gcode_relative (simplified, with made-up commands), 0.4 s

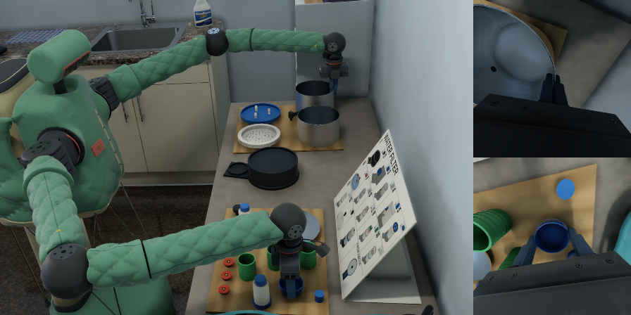R 816 -541 30, 1 0 -100, 1 -100 0, 63. L 1002 452 106, 0 0 -100, 100 8 0, 3. Base. Camera 832 -1430 984, -12 84 -53, 99 9 -8

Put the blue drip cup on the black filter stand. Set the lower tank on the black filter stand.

T1 G91 G1 X0.6 Y0.3 Z21.7 A0.1 B0.1 C0.0 S57.0
T2 G91 G1 X0.0 Y0.0 Z0.0 A0.0 B0.0 C0.0 S0.0
